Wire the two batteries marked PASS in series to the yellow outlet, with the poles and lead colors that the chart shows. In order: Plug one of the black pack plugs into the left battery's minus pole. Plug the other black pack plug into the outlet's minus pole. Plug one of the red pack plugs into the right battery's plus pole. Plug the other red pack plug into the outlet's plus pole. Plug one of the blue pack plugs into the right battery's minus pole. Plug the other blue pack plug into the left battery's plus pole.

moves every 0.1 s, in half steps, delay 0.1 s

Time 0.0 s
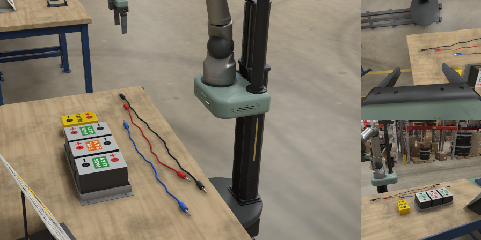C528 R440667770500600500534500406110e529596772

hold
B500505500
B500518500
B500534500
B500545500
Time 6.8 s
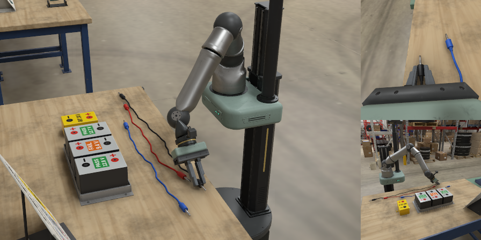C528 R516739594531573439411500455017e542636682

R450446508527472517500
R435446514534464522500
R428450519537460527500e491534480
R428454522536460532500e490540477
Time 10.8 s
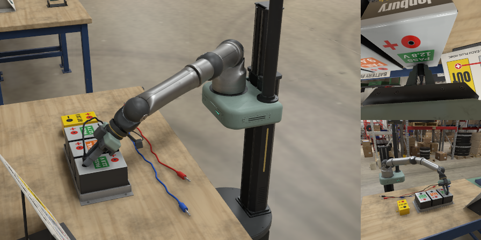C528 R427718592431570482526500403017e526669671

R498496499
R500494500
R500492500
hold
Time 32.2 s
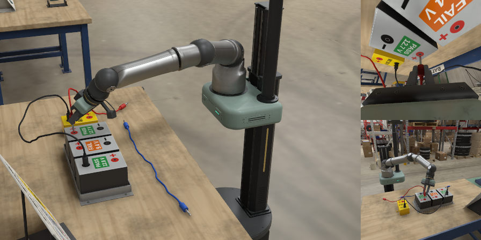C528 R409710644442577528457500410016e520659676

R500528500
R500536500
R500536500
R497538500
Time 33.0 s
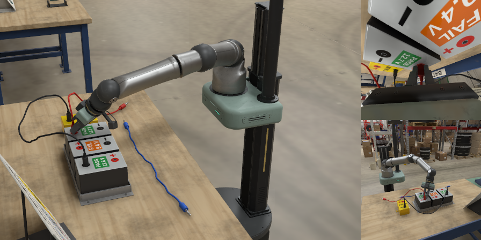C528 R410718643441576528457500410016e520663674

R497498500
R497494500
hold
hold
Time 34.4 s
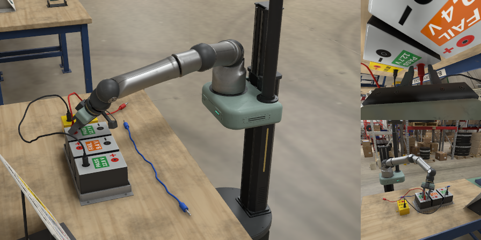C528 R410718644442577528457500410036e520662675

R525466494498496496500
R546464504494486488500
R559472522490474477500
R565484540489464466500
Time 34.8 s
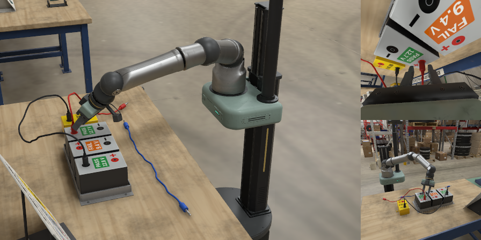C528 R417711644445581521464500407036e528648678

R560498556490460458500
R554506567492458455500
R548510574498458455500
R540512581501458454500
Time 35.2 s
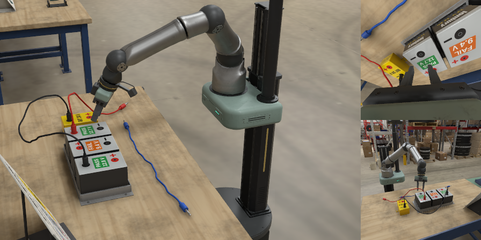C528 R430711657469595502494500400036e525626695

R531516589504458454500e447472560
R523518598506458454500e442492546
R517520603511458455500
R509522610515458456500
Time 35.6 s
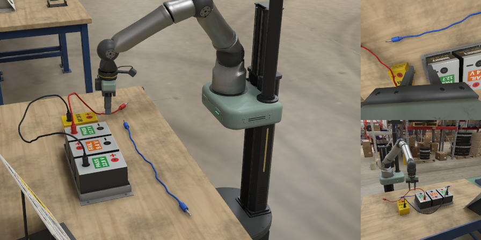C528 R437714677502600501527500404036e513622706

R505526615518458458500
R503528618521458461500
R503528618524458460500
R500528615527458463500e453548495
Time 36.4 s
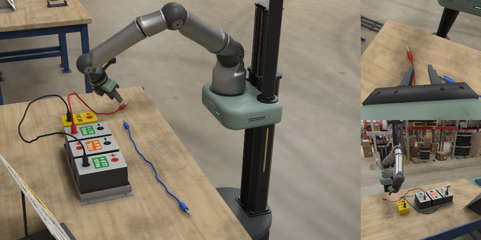C528 R438726727539577551580499440036e493638707

R504528559523476488500
R502522535515486494500
R500516516508492496500
hold
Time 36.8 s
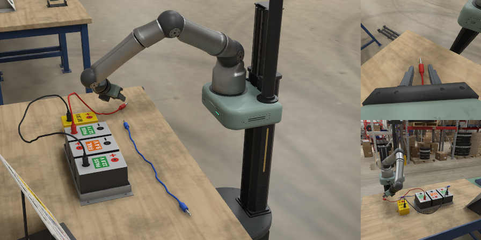C528 R439732738536565567588500453036e492643704

hold
R501500498
hold
hold
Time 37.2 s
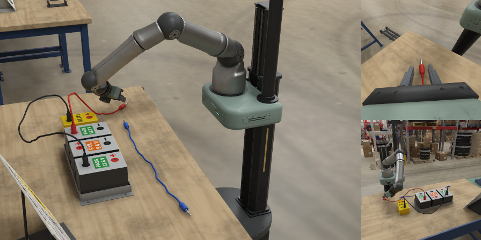C528 R439733738536564568589499454036e492643704

R503510505500500500494
R507522513
R509532515
R508534512
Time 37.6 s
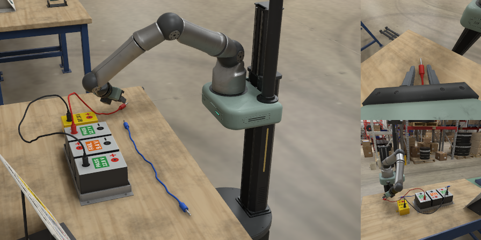C528 R440736740536564568589500454030e491644704

R505528509
R504520508e500512490
R502514504499498502500e502506491
R500508500
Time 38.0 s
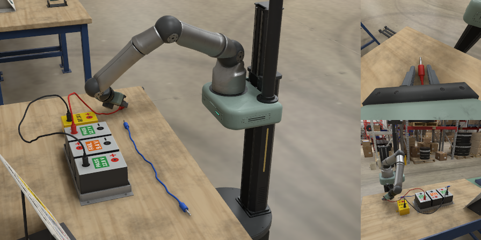C528 R441742742535564568589500454030e491647702

R500504500
hold
R500500500500500500470
hold
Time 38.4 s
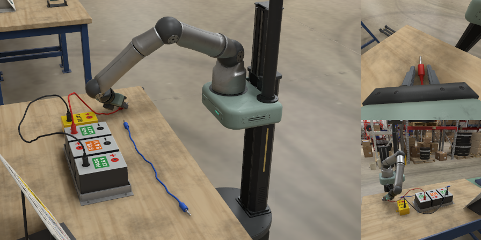C528 R441742742535565568589500455030e491647702

hold
hold
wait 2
R501490498
R499476494496502502500
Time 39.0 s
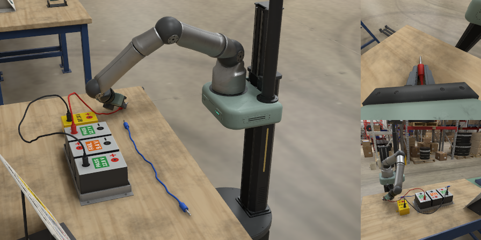C528 R441742742535565568589500455016e491646703

R491462482485502509500
R482452468473504514500
R475450449460508521500
R469452434448510530500
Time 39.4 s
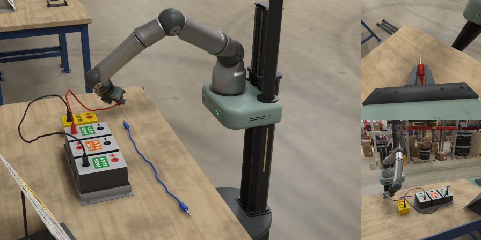C528 R439733736531577556588500452016e495634709

R465454428444510535500
R464454427444508535500
R462454426444508535500
R462456426444510535500
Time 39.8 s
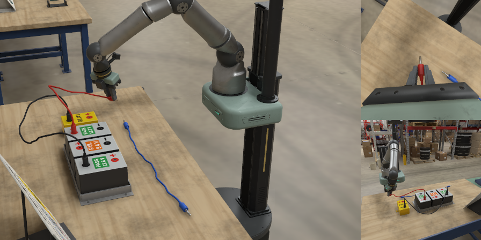C528 R431723720511598518584500446016e503618722

R461460427444510537500
R459464426446510539500
R459472426447508540500e516474547
R455484428447508540500
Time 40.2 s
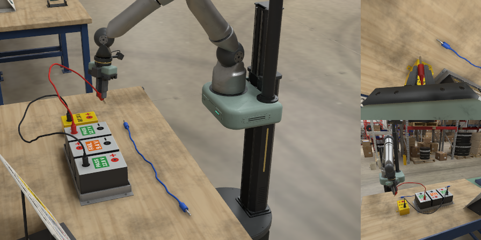C528 R422715704483596477580500440016e508610734

R461498440457508535500
R468510457467506528500
R481518472479504517500
R492522488488502508500
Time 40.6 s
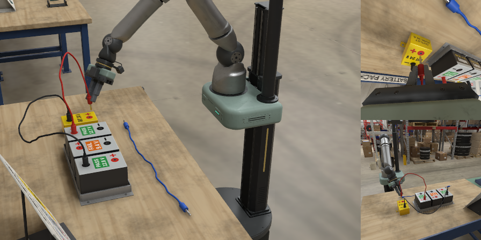C528 R415715692461579453577500436016e503611744

hold
R500506500
hold
hold
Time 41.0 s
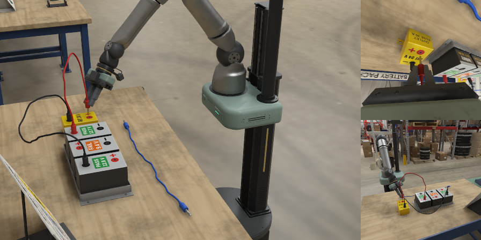C528 R414717691459576451576500436016e500612746

hold
hold
hold
R503508500
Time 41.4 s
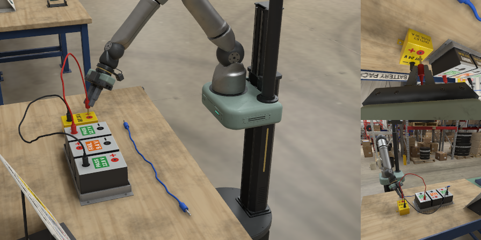C528 R414717691459576450577500436016e500612746

R503514500
R502518501
R499520502
R500526500
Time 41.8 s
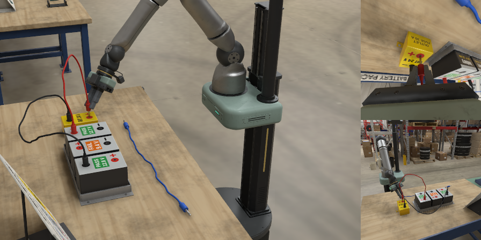C528 R414721691459577451577500436016e498613748

R498534499
R499536502
R497538500e476520511
R497538500e478520502
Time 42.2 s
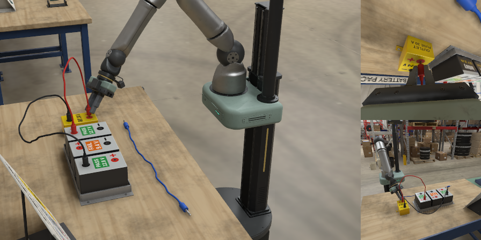C528 R414726691458575449577500436016e493616752

R498530499
R498512499
R499502502
R499498502
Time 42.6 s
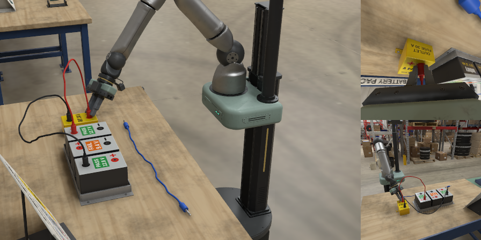C528 R414727691459576450577500436016e493617751

R498494499
hold
hold
R500500500
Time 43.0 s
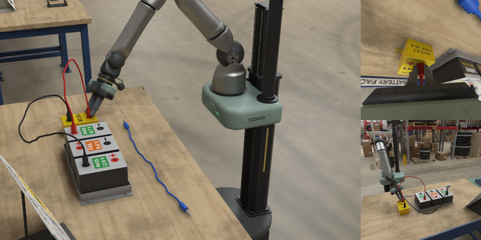C528 R414727691459577451577500436016e493616750

hold
hold
hold
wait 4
R500500500500500500520
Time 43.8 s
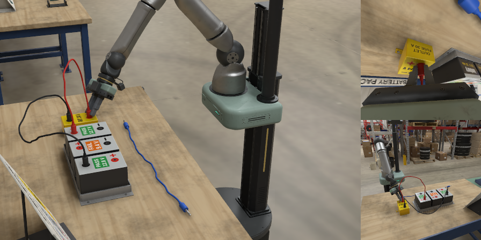C528 R414727691459576450577500436016e493617751

hold
hold
hold
hold
R505490507
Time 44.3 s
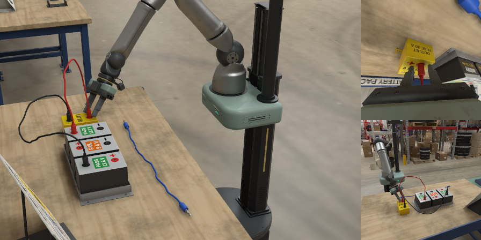C528 R414727691459576450577500436036e493617751

R512474514
R525466523507494495500
R541470533520486485500
R553484533532478477500
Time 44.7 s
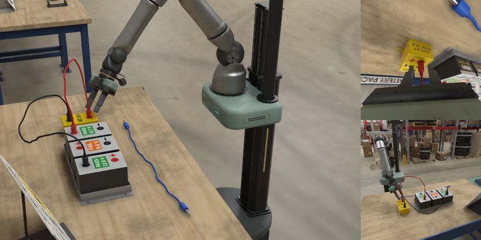C528 R418722695462579452579500438036e502611746

R557500528543472473500
R552512521549468470500
R548516513553466473500
R543518507554464477500e504526421
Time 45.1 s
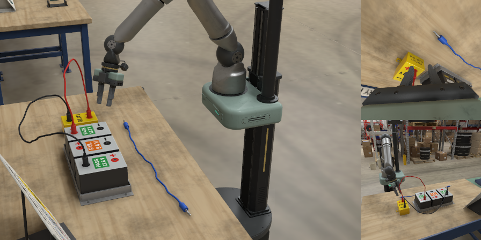C528 R430722701488596475590500457036e507611732

R540518499556464481500
R536516490555464485500
R533514488556464488500
R531514484557464492500
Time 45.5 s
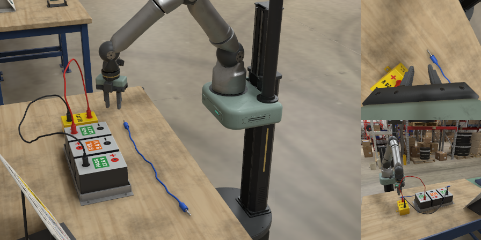C528 R439725700502599514599500483036e509618715

R529514483557464497500
R527512483556464501500
R525512484556464504500
R523516488551468507500
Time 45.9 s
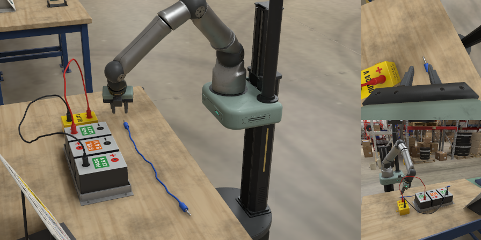C528 R445728697494584554599500511036e515628698

R519518492542474508500e541548436
R511518496528482507500e532540451
R507520498517490504500e517528470
R503514500509496502500
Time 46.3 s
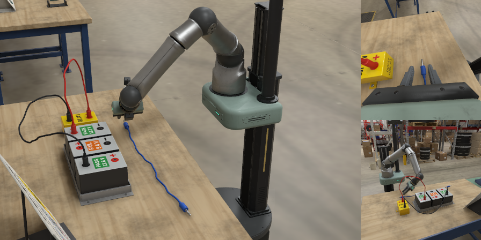C528 R448731695479566572596500528036e522636687

R501506498
hold
hold
R502504501500500500494
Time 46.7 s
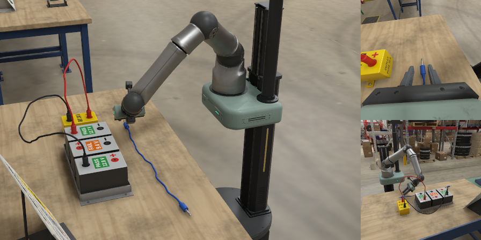C528 R448733695478564573596500529036e522637687

R501512506500498500500
R500520513
R499530514500498500500
R499534514
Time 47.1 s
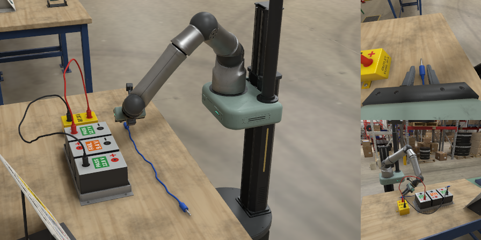C528 R448737698477564573595500530030e521639686

R500528510
R499520507
R497514503
R499508502
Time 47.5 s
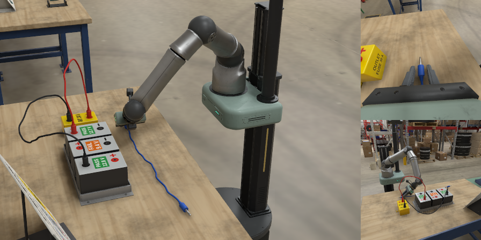C528 R448742699477564573595500530030e520641685

hold
hold
R500500500500498500470
hold
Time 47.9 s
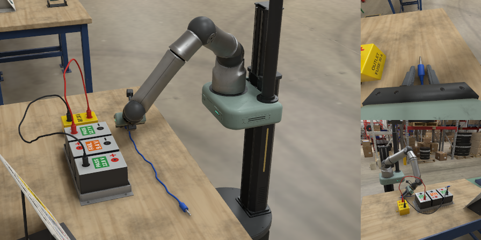C528 R448742699476564573595500531019e520641685

hold
hold
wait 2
R498490499498502499500
R498476496496504499500
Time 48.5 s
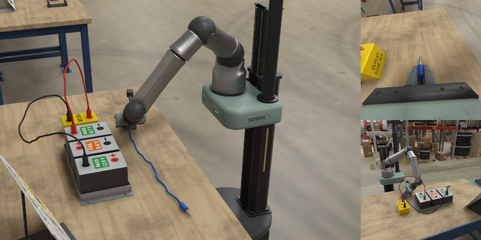C528 R448742699476564573595500531016e520641685

R498460486485508496500
R497448475474514494500
R494442462461524491500
R492440453449530490500
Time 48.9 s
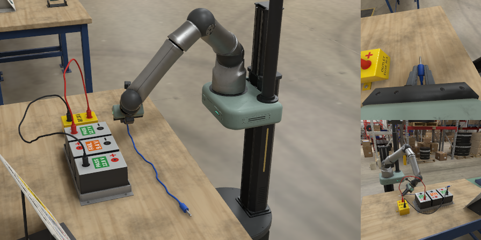C528 R448733695485575564597501522016e517630694

R487440446444532493500
R485440442443534495500
R483444438442534499500
R480444438443532503500
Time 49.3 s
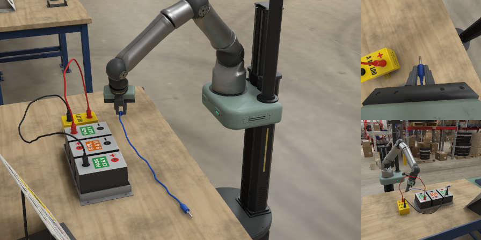C528 R445719683501595530600500497016e513620709

R479446437443532508500e506464546
R475450436443534510500e512468543
R472458436445534515500
R470466438447532519500
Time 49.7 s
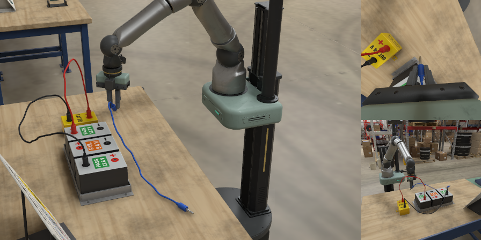C528 R440708669496599488596500472016e515613718

R469476437447532521500
R466488440447532524500
R470502451457528522500
R478514464469522519500
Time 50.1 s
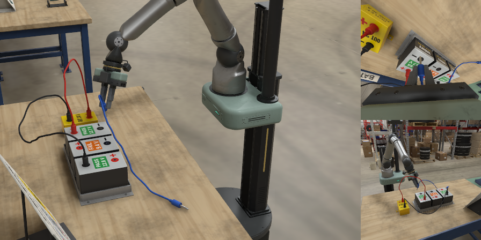C528 R433703656474585455587500450016e515610724

R486522479482514513500
R495522491489508507500
R498514496
hold
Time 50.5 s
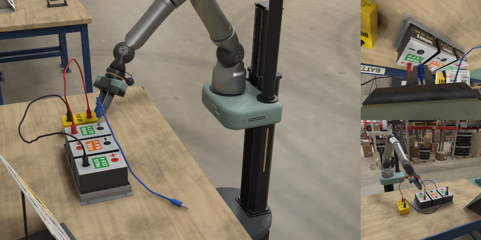C528 R430707652463577447582500442016e512611727

hold
hold
R503508500
R503516500
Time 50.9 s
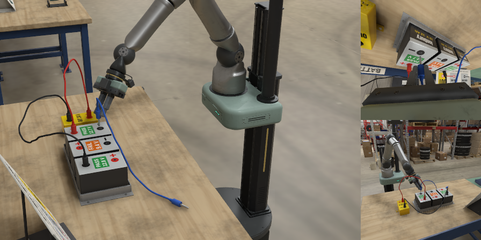C528 R430708652463577447582500442016e511611727

R503520500
R500522500
R500526500
R500534500
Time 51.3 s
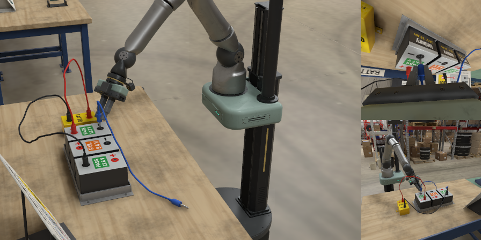C528 R431712652463577447582499442016e508612727

R500536500
R498538499500500500500
R498536499
R498528499
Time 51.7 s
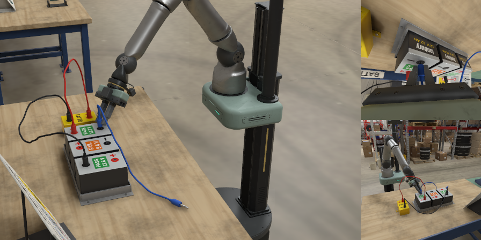C528 R431718652463576447582500442016e503615730

R498510499
R497502500
R498496499
R500494500
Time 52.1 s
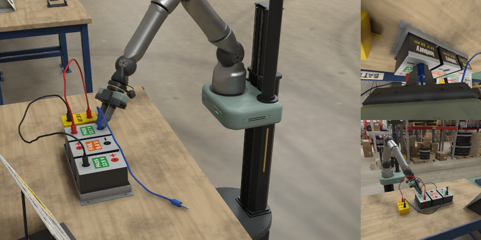C528 R431718652463576447582500443016e504615729

hold
hold
R500500500
hold
hold
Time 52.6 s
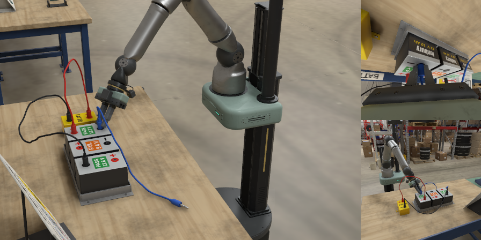C528 R431718652463576447582500442016e504614729

hold
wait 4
R500500500500500500520
hold
hold
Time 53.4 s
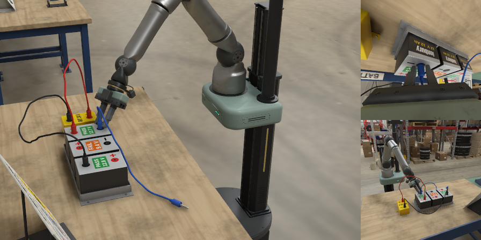C528 R431718652463576447582500442036e504614729

hold
R502496501
R507482511
R516470518501502498500
R531474519508510493500
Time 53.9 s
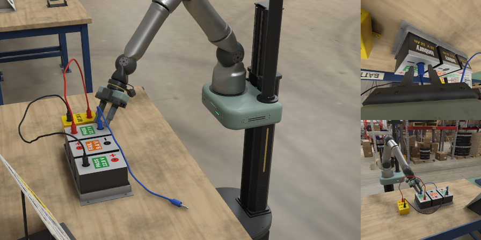C528 R432715653463577447582500442036e508612730

R541482513513518490500e581478450
R549488503516524487500e581486444
R548498498519528482500e574500436
R552508490522532479500e564512433
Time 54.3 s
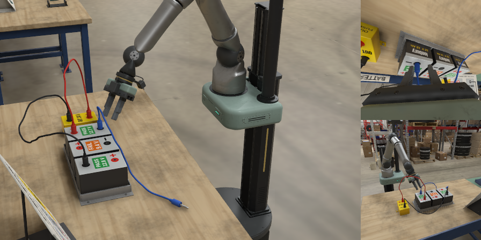C528 R441711655464584460573499431036e524609718

R556514481523538475500
R562516470522544469500
R568520457523548465500
R568522447520548462500
